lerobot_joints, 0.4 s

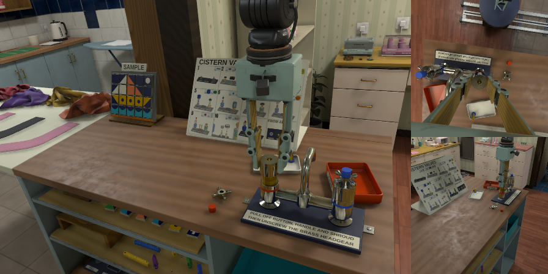R joints 11 39 109 0 32 -11, 744 -145 1006, -1 0 -100, 0 100 0, 44. Torso joints 220. Camera 141 -331 1399, 77 45 -46, 46 -88 -10
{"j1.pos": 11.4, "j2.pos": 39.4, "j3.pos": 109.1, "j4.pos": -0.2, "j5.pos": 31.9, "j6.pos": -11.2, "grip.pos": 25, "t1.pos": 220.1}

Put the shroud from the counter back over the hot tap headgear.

{"j1.pos": 11.4, "j2.pos": 41.4, "j3.pos": 109.7, "j4.pos": -0.2, "j5.pos": 29.0, "j6.pos": -11.2, "grip.pos": 20, "t1.pos": 220.1}
